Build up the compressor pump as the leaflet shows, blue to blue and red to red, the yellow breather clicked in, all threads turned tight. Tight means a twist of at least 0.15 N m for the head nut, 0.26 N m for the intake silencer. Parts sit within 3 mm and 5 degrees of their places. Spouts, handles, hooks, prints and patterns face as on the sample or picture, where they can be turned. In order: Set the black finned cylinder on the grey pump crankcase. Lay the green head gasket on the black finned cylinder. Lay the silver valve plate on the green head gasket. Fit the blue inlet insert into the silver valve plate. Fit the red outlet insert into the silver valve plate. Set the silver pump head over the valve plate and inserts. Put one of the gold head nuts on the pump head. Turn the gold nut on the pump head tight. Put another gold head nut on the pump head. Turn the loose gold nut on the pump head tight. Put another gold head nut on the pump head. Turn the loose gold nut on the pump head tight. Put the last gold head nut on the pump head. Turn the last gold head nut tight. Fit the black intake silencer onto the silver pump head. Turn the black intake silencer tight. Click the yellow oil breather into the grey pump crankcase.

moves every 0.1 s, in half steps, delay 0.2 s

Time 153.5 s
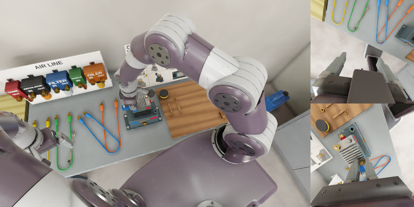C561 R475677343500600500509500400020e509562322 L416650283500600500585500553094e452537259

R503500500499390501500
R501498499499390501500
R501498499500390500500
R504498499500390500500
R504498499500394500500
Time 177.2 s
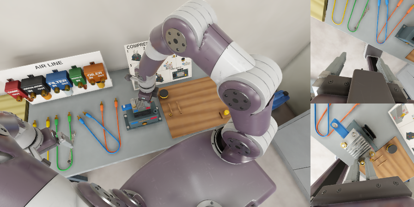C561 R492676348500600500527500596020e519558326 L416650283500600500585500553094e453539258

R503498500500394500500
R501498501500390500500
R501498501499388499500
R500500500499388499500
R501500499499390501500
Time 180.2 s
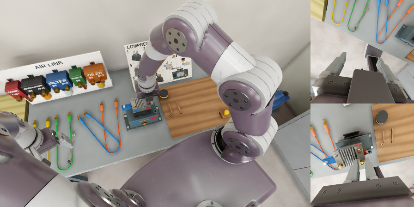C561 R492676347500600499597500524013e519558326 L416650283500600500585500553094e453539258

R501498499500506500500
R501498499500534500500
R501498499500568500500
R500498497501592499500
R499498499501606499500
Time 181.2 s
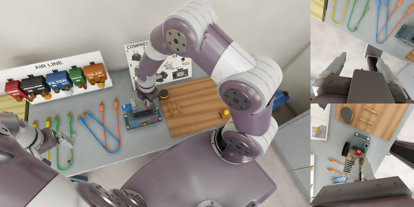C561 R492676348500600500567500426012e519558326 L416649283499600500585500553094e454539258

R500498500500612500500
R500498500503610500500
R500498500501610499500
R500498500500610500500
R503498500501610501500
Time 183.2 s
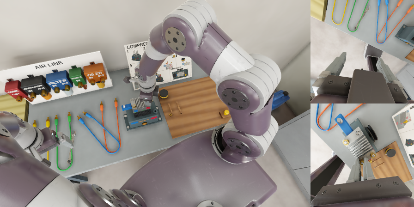C561 R493677348500600500521500598012e518558327 L416650283500600500585500553094e454539258

hold
R501498499500500500510
R501498499500500500508
hold
hold
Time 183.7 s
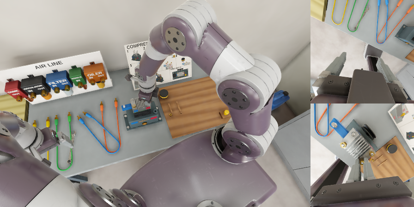C561 R492677348500600499528500596023e518558327 L416650283500600500585500553094e454539258

R503500500501480501500
R503500500500448500500
R503498500500418500500
R503498500500400500500
R503498500500392500500
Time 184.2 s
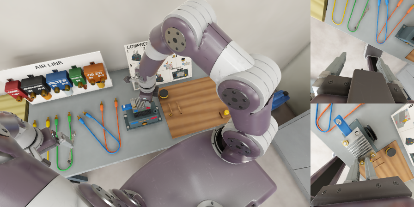C561 R492677348500600500510500599020e518558327 L416650283500600500585500553094e454539258

R500498500500390500500
R500498500499390501500
R500500500499390501500
R503500500500388500500
R501498499500388500500
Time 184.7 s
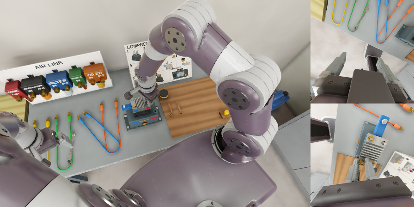C561 R492677348500600500422500563020e518558327 L416650283500600500585500553094e454539258

R501498499499388499500
R500498500499390499500
R501498499500390500500
R501498499500390500500
R501498499500388500500
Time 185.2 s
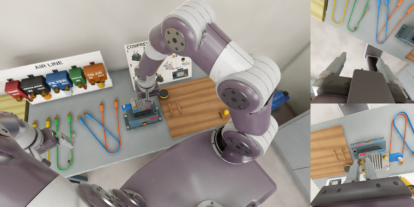C561 R492677348500600500407500464020e518558327 L416650283500600500585500553094e454539258

R500498497499388501500
R501500496500390500500
R503500497500390500500
R503498497500390500500
R503498497500390500500
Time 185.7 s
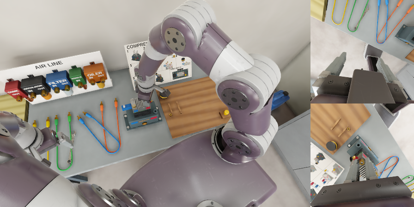C561 R492677348500600500484500401020e518558326 L416650283500600500585500553094e454539258

R504498499500388500500
R504498499500390500500
R504498499500390500500
R503498497500388500500
R503498500500394500500
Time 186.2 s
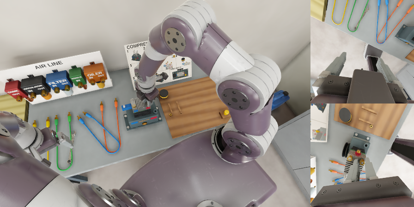C561 R492677347500600500577500437020e518558326 L416650283500600500585500553094e454539258

R503500500500406500500
R503500500500432500500
R501498499500468500500
hold
hold
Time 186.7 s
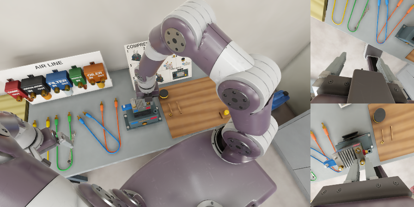C561 R492677347500600500598500520020e518558326 L416650283500600500585500553094e454539258

R504498499500500500480
hold
hold
hold
R501500499500520500500
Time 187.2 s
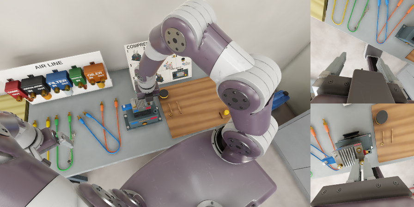C561 R492677347500600500597500524012e518558326 L416650283500600500585500553094e454539258

R501500499500554500500
R500500500500582500500
R500500500500600500500
R500500500501608501500
R500500500501610501500
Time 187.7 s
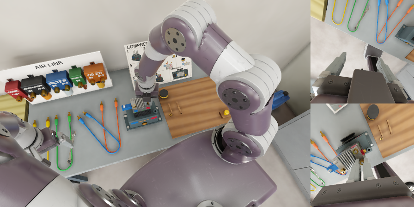C561 R492677347500600500599500488012e518558326 L416650283500600500585500553094e454539258

R500500500500610500500
R500500500500612500500
R500500500503612500500
R500500500501612499500
R500500500500610500500
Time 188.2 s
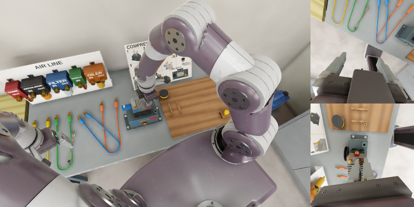C561 R492677348500600499541500409012e518558326 L416650283500600500585500553094e454539258

R503500500501610501500
R503500500501610501500
R503500500500612500500
R503500500500612500500
R503500500501610499500
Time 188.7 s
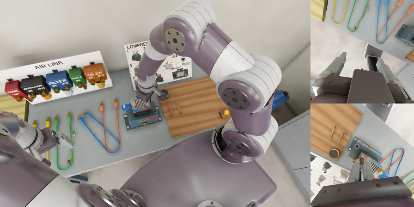C561 R492677348500600500442500419012e518558327 L416650283500600500585500553094e454539258

R501500499501610499500
R501500499501610499500
R501500499501610499500
R503500497503612500500
R503500497503610500500
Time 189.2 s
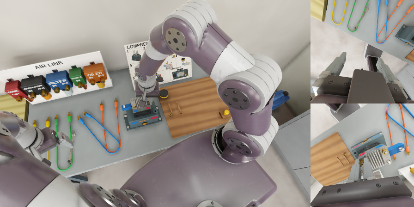C561 R492677348500600500400500510012e518558327 L416649283499600500585500553094e454539258

R503500497500610500500
R501500499500612500500
R500500497501612499500
R500500497501604499500
R500500497500594500500
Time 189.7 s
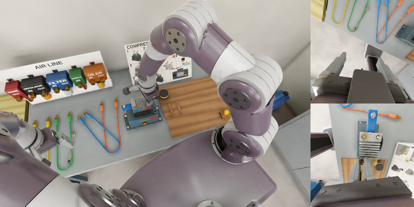C561 R493677348500600500459500591012e519558327 L416650283500600500585500553094e454539258

R500500497501568501500
R501500499501532501500
R501500499500508500500
hold
hold
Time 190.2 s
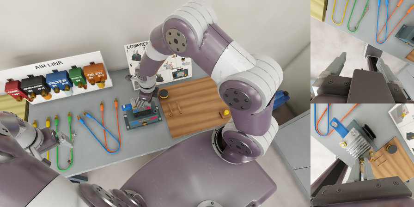C561 R493677348500600500528500596012e519558326 L416650283500600500585500553094e454539258

R501500499500500500510
R501500499500500500508
hold
R501498499
R501498499500480500500
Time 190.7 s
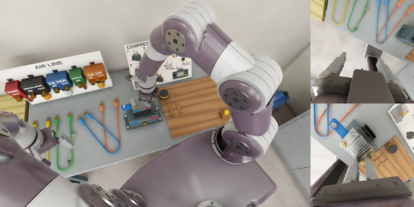C561 R493677348500600500529500596020e518558326 L416650283500600500585500553094e454539258

R503498500500446500500
R503498500500418500500
R503498500500400500500
R501498501499392501500
R501498501499388501500
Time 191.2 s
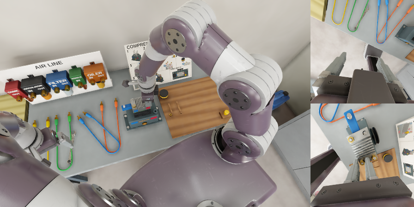C561 R492677348501600500484500599020e518558326 L416650283500600500585500553094e454539258

R501500501500388500500
R501500499500388500500
R501498499500390500500
R500498500500390500500
R500498500500390500500
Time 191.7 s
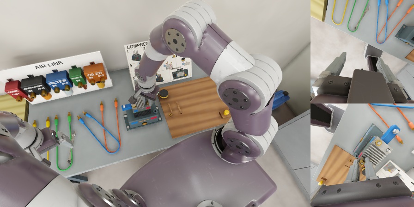C561 R492677348500600500406500535020e518558326 L416650283500600500585500553094e454539258

R501498499497390500500
R501498499497388500500
R501500499500390500500
R500500497500390500500
R501498496500388500500
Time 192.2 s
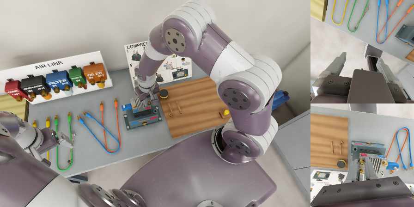C561 R492677348500600500422500437020e518558327 L416650283500600500585500553094e454539258

R503498497500390500500
R503498497500390500500
R503498497500390500500
R503498497500390500500
R501498499500390500500
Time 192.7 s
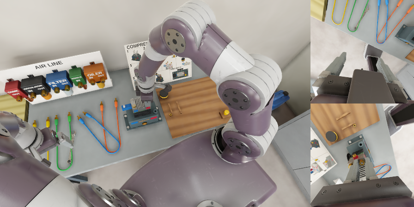C561 R492677348500600500516500401020e518558326 L416650283500600500585500553094e454539258

R503498500500388500500
R504500499499388499500
R504500499499390499500
R504498499499394501500
R504498499499406501500
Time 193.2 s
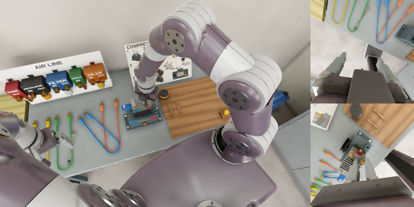C561 R492677347501600500593499464020e518558326 L416650283500600500585500553094e454539258

R503498500500432500500
R501498499500468500500
hold
hold
R503498500501502501480
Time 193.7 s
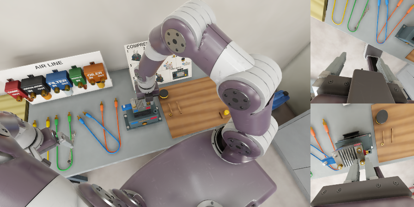C561 R492677347501600500597500524020e518558326 L416650283500600500585500553094e454539258

hold
R501500499500500500500
hold
R501500499500518500500
R501500499500552500500
R500500500500584500500
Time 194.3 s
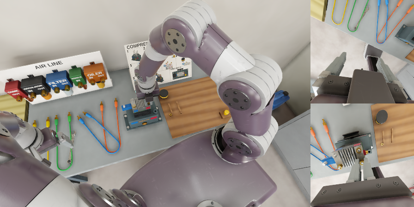C561 R492677347501600500597499524012e518558326 L416650283500600500585500553094e454539258

R500500500501600501500
R500500500501608501500
R500500500500610500500
R500500500500610500500
R500500500500612500500
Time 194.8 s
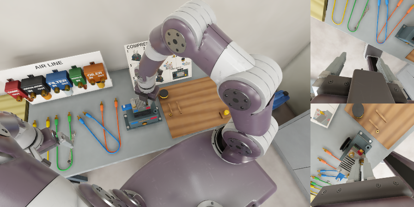C561 R492677347500600500587500450012e518558326 L416650283500600500585500553094e454539258

R500500500500612500500
R500500500501610499500
R500500500501610499500
R500500500501612501500
R503500500501612501500
